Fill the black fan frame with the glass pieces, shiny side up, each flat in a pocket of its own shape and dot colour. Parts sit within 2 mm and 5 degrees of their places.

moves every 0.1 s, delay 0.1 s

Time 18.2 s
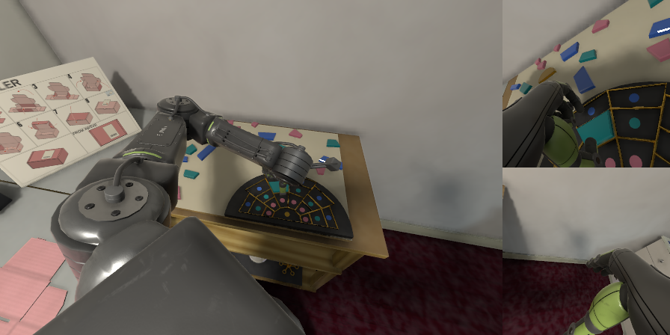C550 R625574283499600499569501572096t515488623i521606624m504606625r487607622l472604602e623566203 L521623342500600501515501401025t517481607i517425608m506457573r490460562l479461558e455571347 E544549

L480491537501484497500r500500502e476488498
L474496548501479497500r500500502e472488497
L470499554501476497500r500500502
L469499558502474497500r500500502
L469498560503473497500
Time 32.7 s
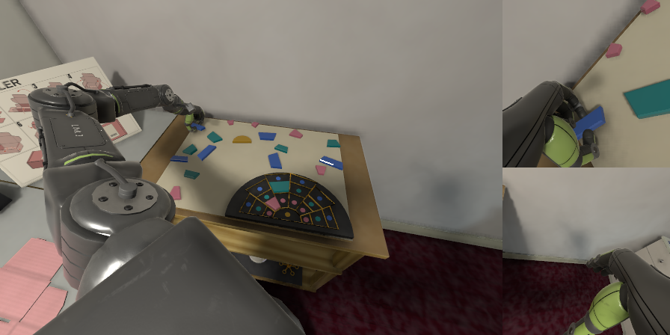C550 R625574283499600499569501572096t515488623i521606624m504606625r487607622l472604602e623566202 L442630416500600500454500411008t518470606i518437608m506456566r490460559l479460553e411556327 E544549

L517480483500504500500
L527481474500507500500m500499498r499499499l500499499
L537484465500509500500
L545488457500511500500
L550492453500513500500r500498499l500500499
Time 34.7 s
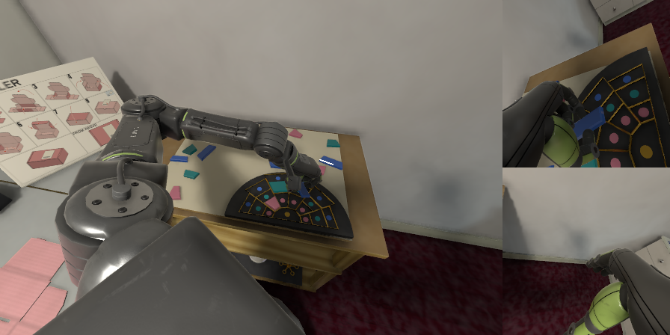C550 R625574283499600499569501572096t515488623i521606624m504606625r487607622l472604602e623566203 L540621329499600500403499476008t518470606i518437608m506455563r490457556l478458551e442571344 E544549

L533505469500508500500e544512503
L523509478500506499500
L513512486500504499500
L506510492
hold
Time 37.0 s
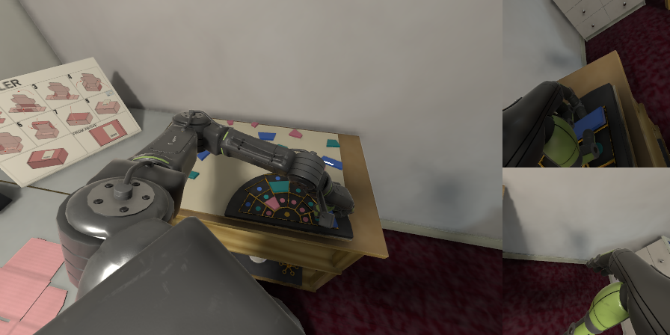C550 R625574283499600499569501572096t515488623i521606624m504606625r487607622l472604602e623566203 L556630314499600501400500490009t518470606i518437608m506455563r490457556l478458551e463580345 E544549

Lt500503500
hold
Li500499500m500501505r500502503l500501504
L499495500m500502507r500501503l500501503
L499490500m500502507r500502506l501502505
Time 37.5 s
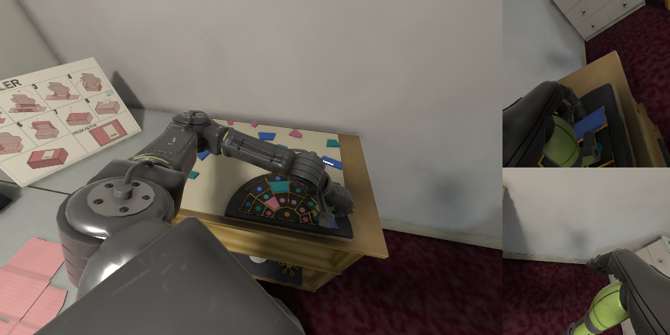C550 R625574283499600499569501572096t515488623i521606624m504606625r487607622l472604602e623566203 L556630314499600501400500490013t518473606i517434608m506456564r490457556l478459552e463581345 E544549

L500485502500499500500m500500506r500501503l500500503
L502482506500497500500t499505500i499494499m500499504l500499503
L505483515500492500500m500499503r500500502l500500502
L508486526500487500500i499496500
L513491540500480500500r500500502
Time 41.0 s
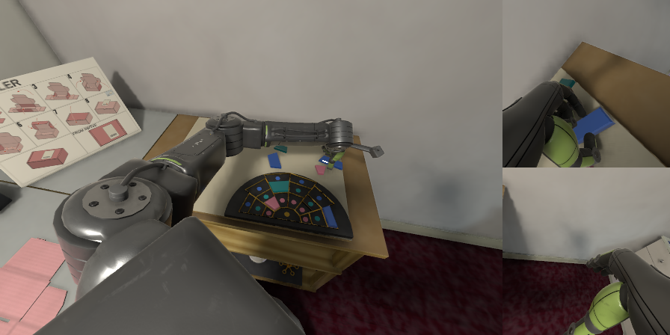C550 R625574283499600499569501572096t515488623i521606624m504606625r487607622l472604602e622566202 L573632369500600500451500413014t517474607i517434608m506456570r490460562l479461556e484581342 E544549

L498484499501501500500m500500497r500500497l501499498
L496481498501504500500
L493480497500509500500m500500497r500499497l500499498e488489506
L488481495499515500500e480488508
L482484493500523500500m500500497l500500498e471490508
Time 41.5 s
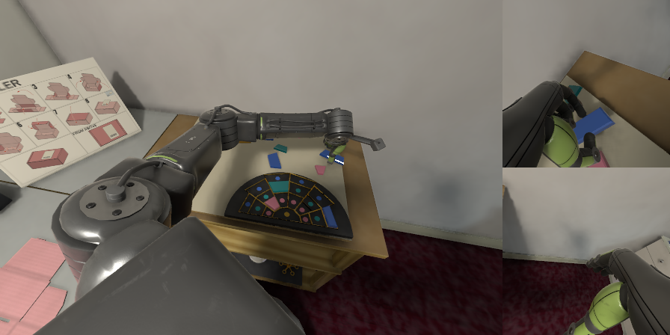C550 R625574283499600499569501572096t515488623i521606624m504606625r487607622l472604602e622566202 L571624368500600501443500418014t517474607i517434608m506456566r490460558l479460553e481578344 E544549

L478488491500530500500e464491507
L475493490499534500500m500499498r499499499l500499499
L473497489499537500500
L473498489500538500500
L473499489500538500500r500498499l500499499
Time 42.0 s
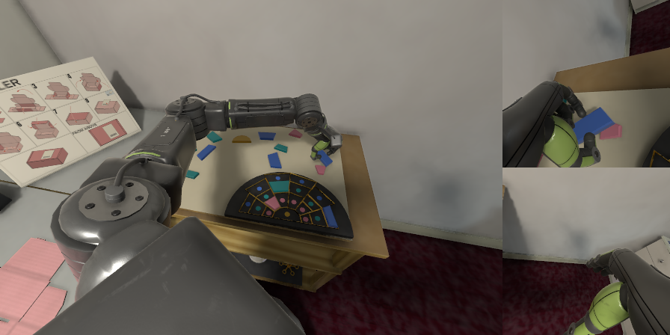C550 R625574283499600499569501572096t515488623i521606624m504606625r487607622l472604602e623566202 L558620362499600501404500471014t517474607i517434608m506455563r490459557l478459552e459572347 E544549

L473499489499538500500
L473499489499538500500
L472499488500538501500
L473499488500538501500
L473500489499538501500
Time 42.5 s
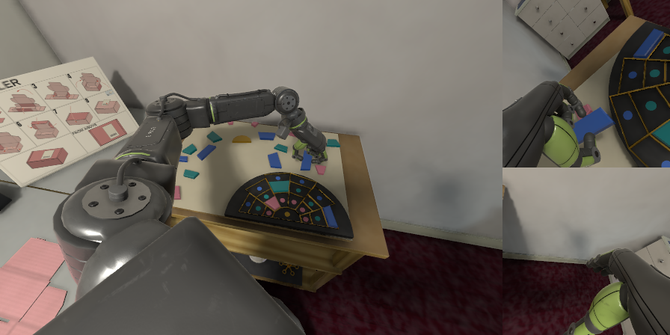C550 R625574283499600499569501572096t515488623i521606624m504606625r487607622l472604602e623566202 L543620356500600502409499540014t517474607i517434608m506455563r490457556l478458551e451572346 E544549

L473500488499538501500
L473499488499539501500
L473499488499538501500e507499501
L474499489499536501500e508496502
L476500490500533501500
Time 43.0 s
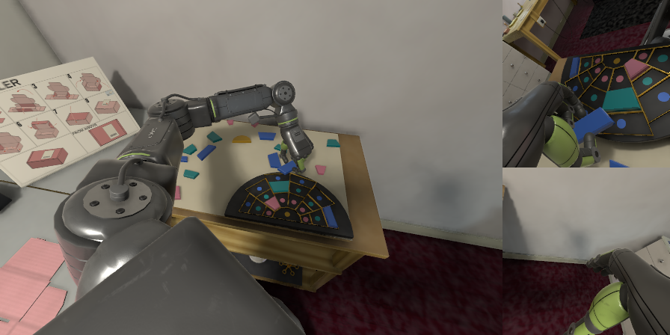C550 R625574283499600499569501572096t515488623i521606624m504606625r487607622l472604602e623566202 L529620350500600501456500590014t517474607i517434608m506455563r490457556l478458551e453572346 E544549

L481502491500527501500
L485504493500521501500
L490507495500514501500
L494510497500508501500
L497507498
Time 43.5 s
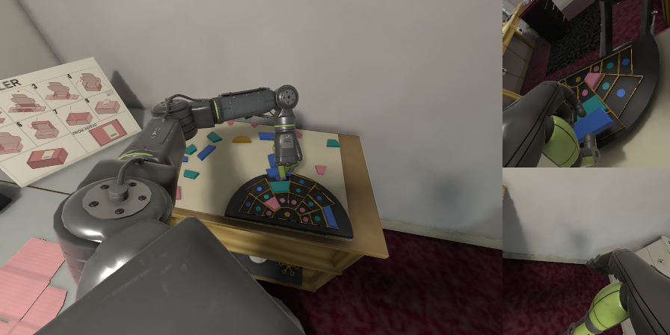C550 R625574283499600499569501572096t515488623i521606624m504606625r487607622l472604602e623566202 L522623348500600501490499599014t517474607i517434608m506455563r490457556l478458551e454573346 E544549

hold
L500498499500500500500
hold
L500499500
L500502500500499500500
L500505500499499500500
L500506500499499499500
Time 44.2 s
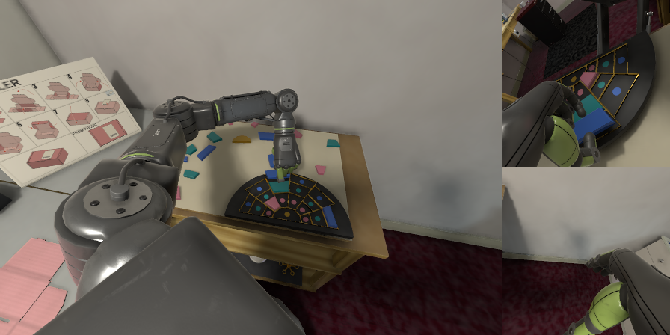C550 R625574283499600499569501572096t515488623i521606624m504606625r487607622l472604602e623566202 L522626348500600500489500599014t517474607i517434608m506455563r490457556l478458551e455574346 E544549

L500505499
L500503499
L500502499t500495498i501506498
Lt500498499i500502499
Lt500501500i500499500
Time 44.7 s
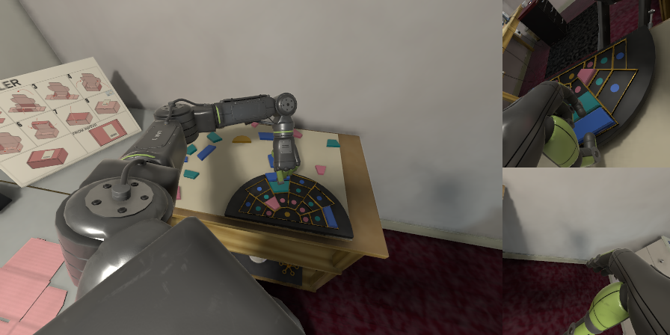C550 R625574283499600499569501572096t515488623i521606624m504606625r487607622l472604602e623566202 L522628348500600500489501599014t517474607i517434609m506455563r490457556l478458551e455575345 E544549

Lt500504500i500497500
Lt500505501i500496500
Lt500502500i500496500m500500502r500501501l500501501
hold
Li499498500
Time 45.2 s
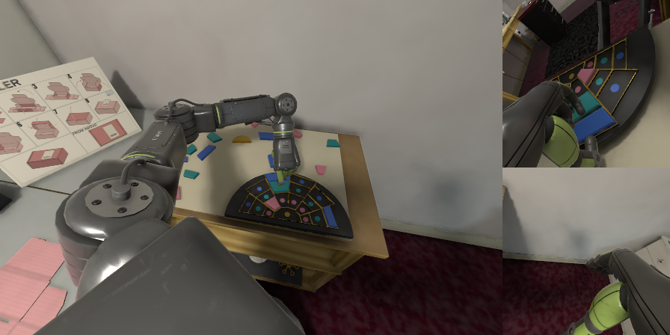C550 R625574283499600499569501572096t515488623i521606624m504606625r487607622l472604602e623566202 L522628348501600500489501599020t517478607i517430608m506455564r490458556l478458551e455575345 E544549

L499498499i499498500r500500501
L499494499
L499490499i500500499m500501502r500500502l501500501
L498486500500498500500m500501505r500502503l500500503
L496483503500496500500t499504500i499496500m500501507r500503504l501501503
L491486508500491500500m500500506r500503504l501503504
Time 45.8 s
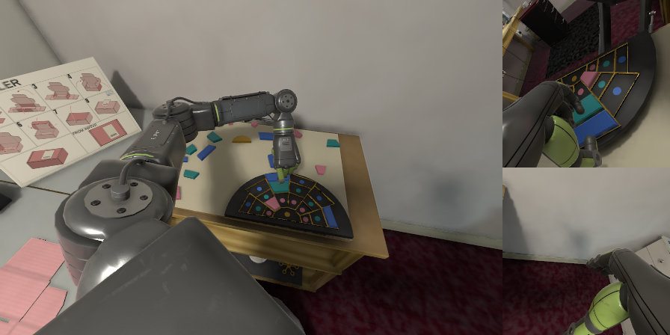C550 R625574283499600499569501572096t515488623i521606624m504606625r487607622l472604602e623566202 L522623348501600499487501599020t517478607i517428607m506457568r490459560l478459554e453573346 E544549

L485492513500485500500t499504499m500500504r500500502l501502503
L478497519500477500500r500500502l501501503
L472499524500471500500m500500501r500500502
L468500528500467500500m500500501r500500502l500500502
L466499530500464500500e458484486
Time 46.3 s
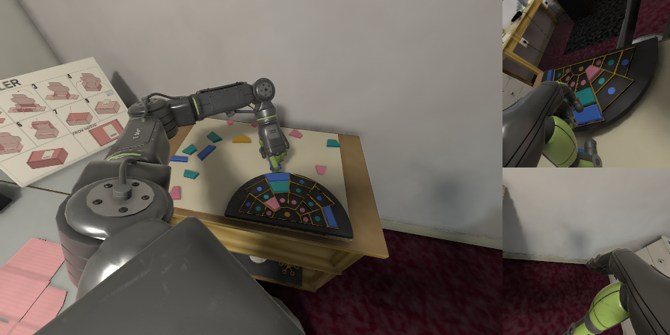C550 R625574283499600499569501572096t515488623i521606624m504606625r487607622l472604602e623566202 L511621358501600500450501586027t516482606i516424608m506457573r490461564l479461558e436570342 E544549

L465499531500463500500r500499501
L465499532500462500500r500499501
L465499531500463500500
L465499531500463500500
L465499531500463500500
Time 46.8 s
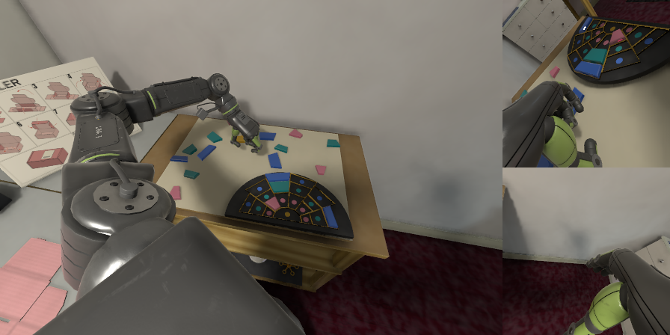C550 R625574283499600499569501572096t515488623i521606624m504606625r487607622l472604602e623566202 L491621375501600499406501533027t516482606i516424608m506457574r490460566l479461559e418561332 E544549

L465499531500463500500
L465499530501463501500
L466500530501464501500
L468504529500466500500
L471509526500468500500
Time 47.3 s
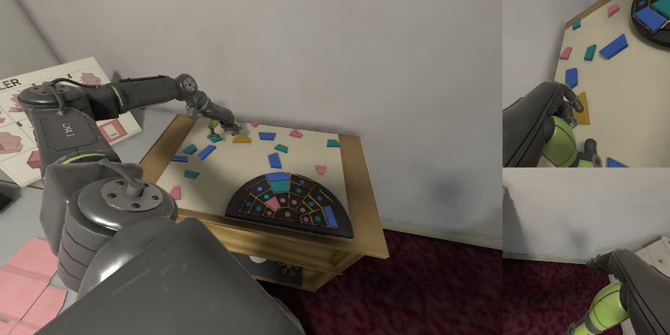C550 R625574283499600499569501572096t515488623i521606624m504606625r487607622l472604602e623566202 L474621391501600500404500471027t516482606i516424608m506457574r490460566l479461559e410554326 E544549

L475513521501473501500
L482514516501480500500
L489514510500487500500
L494512505500493501500
L497507502
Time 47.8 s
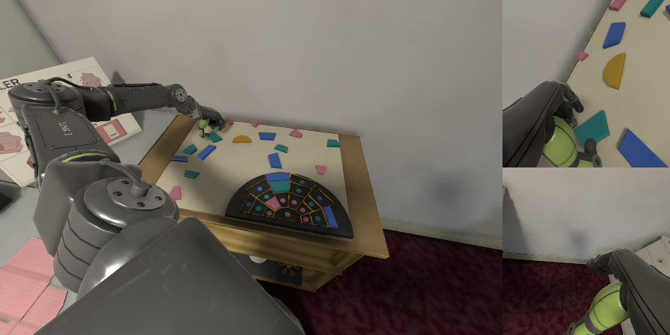C550 R625574283499600499569501572096t515488623i521606624m504606625r487607622l472604602e623566202 L462628402501600499426500432027t516482606i516424608m506457574r490460566l479461559e409554325 E544549

L499501500501499500500
hold
hold
hold
hold
hold
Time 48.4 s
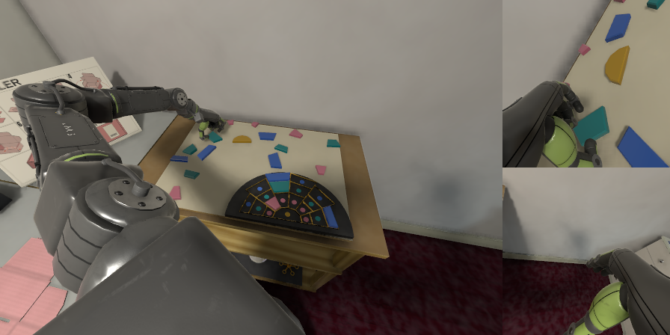C550 R625574283499600499569501572096t515488623i521606624m504606625r487607622l472604602e623566202 L461631403501600500428500430027t516482606i516424608m506457574r490460566l479461559e409554325 E544549

L501498498
hold
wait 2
L499502500
L499506500501500501500
L500508499
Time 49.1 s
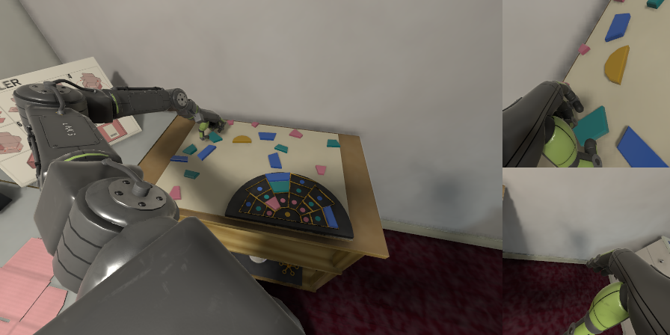C550 R625574283499600499569501572096t515488623i521606624m504606625r487607622l472604602e623566202 L461632403500600501428501430027t516482606i516424608m506457574r490460566l479461559e410555326 E544549

L500506499
L500503499
L500501499t501496500i501505499
hold
Lt501496500i501505500
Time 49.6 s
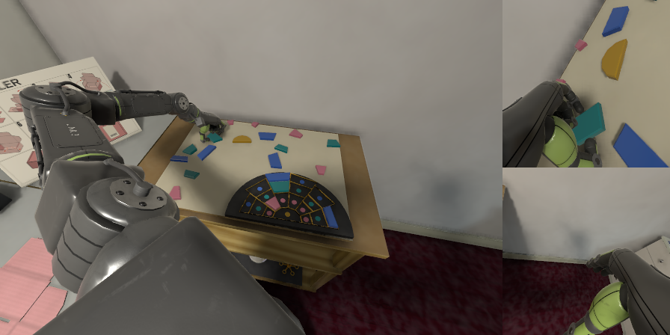C550 R625574283499600499569501572096t515488623i521606624m504606625r487607622l472604602e623566202 L461634403500600501428500430022t517480606i517428607m506457574r490460566l479461559e410555326 E544549

Li500505500
Lt499500500i500502500
Lt500497499i501504498m500500497r500500498l500499498
Lt500493498i501506497r500500497l501500497
L500497499m500500497r500500497l501499497
L500496499t500492498i501508497m500500497r500500497l501499497
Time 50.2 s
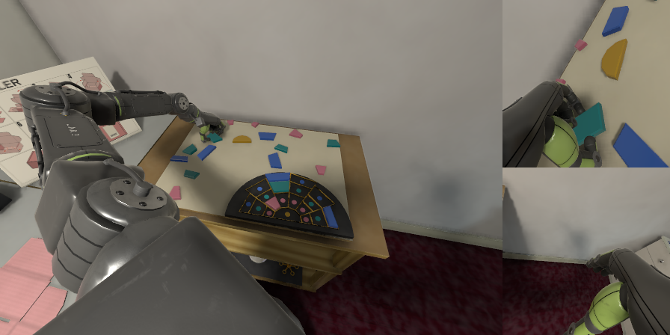C550 R625574283499600499569501572096t515488623i521606624m504606625r487607622l472604602e623566202 L461634403500600501428500430020t517478606i517430607m506457572r490460564l479461557e410555326 E544549

L500492499m500500497r500500497
L501488498m500500497r500500497l500500498
L502484497m500500497r500500497l500500498
L505481494500499500500
L513480488500498500500m500500497r500499498l500499498
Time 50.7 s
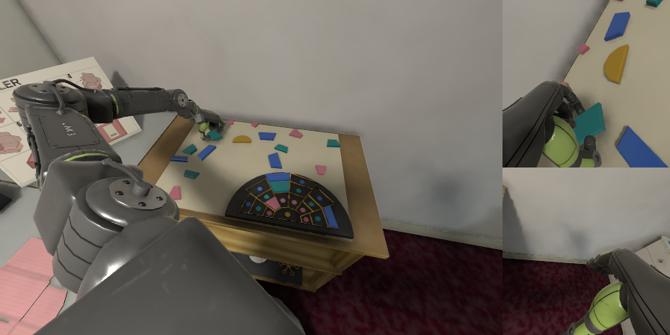C550 R625574283499600499569501572096t515488623i521606624m504606625r487607622l472604602e623566202 L461630402500600501428500430020t517478607i517430607m506457567r490460559l479460554e409554325 E544549

L521480480500497500500
L531483471500496500500
L540487464500494500500m500499498r499499499l500499499
L546491458499493500500
L549493456499493499500
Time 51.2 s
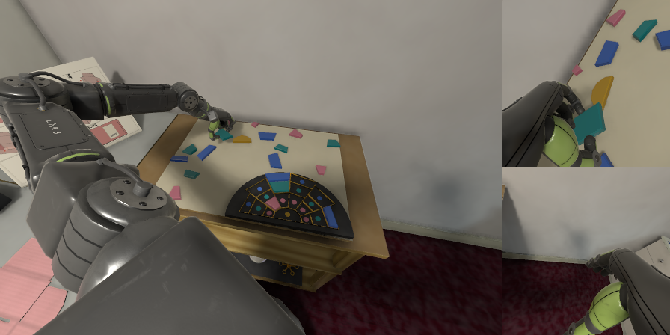C550 R625574283499600499569501572096t515488623i521606624m504606625r487607622l472604602e623566202 L475622391499600501433500426020t517478607i517430607m506456564r490459557l479459552e407549323 E544549

L550496455500493499500r500499499
L551498455500493500500
L551499455500492500500
L551498455500492499500e535532525
L550499454500493500500e545535526
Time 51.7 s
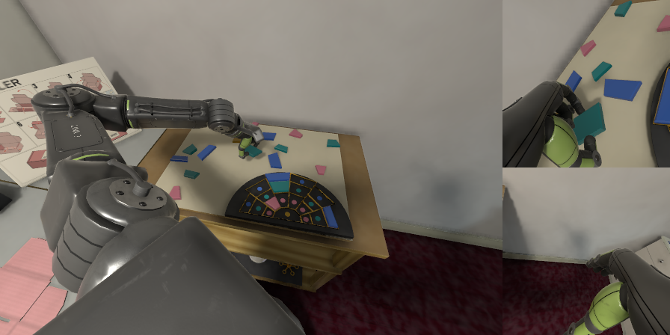C550 R625574283499600499569501572096t515488623i521606624m504606625r487607622l472604602e623566203 L502621367500600500444500417020t517478607i517430607m506456563r490458556l478458551e414559330 E544549

L550499455500493500500e555537525
L547500457500493500500e560536521
L543499461500494500500e562531515
L534503467500495500500e554526507
L526508475500496500500e543519502
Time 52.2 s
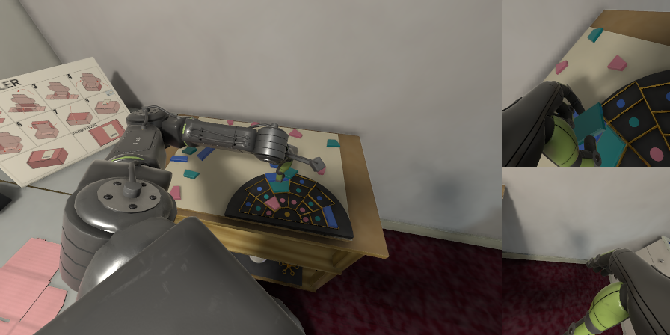C550 R625574283499600499569501572096t515488623i521606624m504606625r487607622l472604602e623566203 L531621342500600500455500411020t517478607i517430607m506455563r490458556l478458551e448580343 E544549

L517511484e527516498
L509511490500499500500e516511497
L503507495
hold
hold
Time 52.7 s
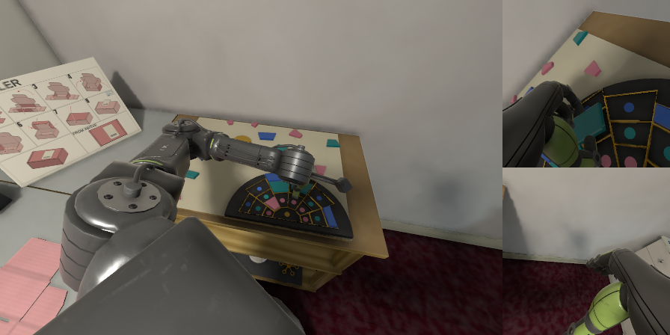C550 R625574283499600499569501572096t515488623i521606624m504606625r487607622l472604602e623566203 L538626336500600501458500409020t517478607i517430607m506455563r490458556l478458551e456585342 E544549

hold
hold
L499500500
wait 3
L499501499500499501500
L498503499
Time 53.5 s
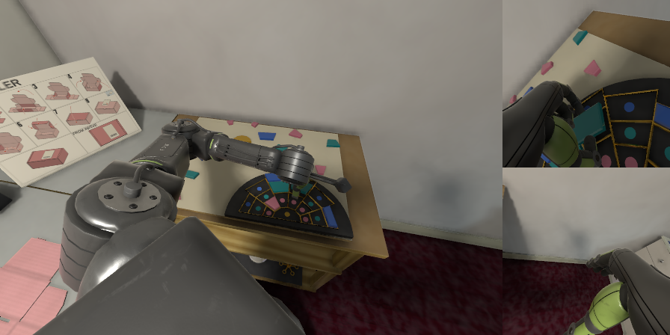C550 R625574283499600499569501572096t515488623i521606624m504606625r487607622l472604602e623566203 L538626336499600500459500409020t517478607i517430607m506456563r490458556l478458551e456586342 E544549

L499506499
L499507500
L499505500
L499503499t501494498i501506498r500499500
L500501499t500498499i500502499r500499500
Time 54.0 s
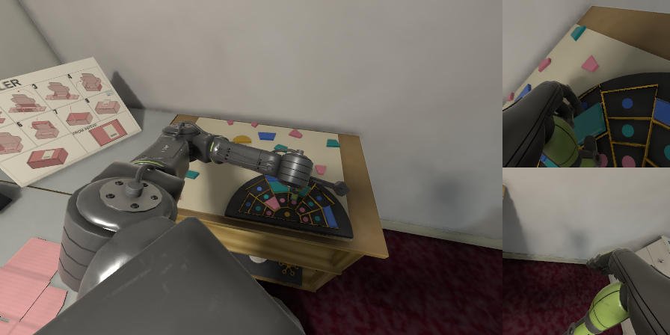C550 R625574283499600499569501572096t515488623i521606624m504606625r487607622l472604602e623566203 L537630337499600500459500409020t517478607i517430607m506455563r490458556l478458551e456587342 E544549

Lt500501500i500499500r500501500
Lt499504500i500497500r500501500
hold
Lt500502500m500500501
L499498499i500499500m500501505r500502503l500501501
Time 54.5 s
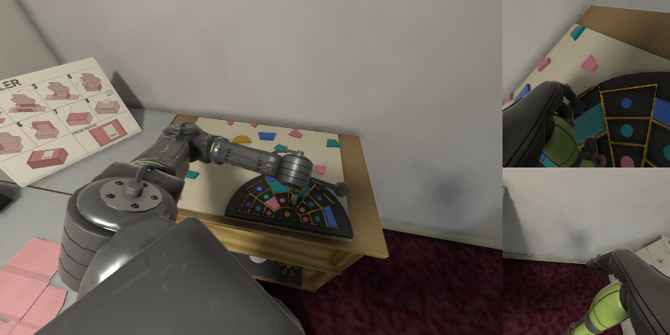C550 R625574283499600499569501572096t515488623i521606624m504606625r487607622l472604602e623566203 L537630336499600500459500409025t516482607i517427607m506456563r490458556l478458551e456587342 E544549

L499495500t500499500m500500506r500501506l501502505
L499490500m500500506r500501505l500501504
L499485502501499500500m500500506l501502504
L498482506t500501500i500498500m500501505r500500502l501502503
L495483515500498500500i499498500m500500503r500500502
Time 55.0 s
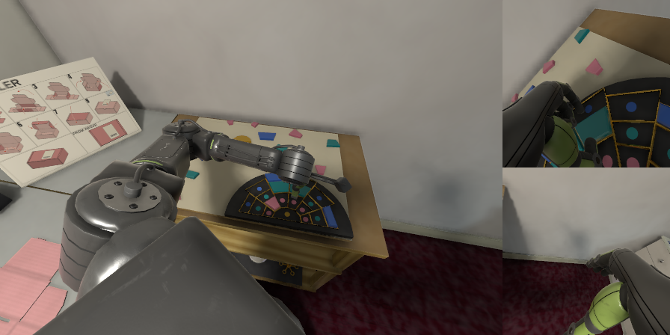C550 R625574283499600499569501572096t515488623i521606624m504606625r487607622l472604602e623566203 L537625337499600501460501408025t516481607i517426607m506456572r490460562l479461556e456586342 E544549

L491487526499496500500r500500502l500500502
L487492539500493500500m500500501r500500502
L483496550500492500500r500500502e477485501
L481499558500491500500l500499501e477485500
L480498563500490499500e481488499
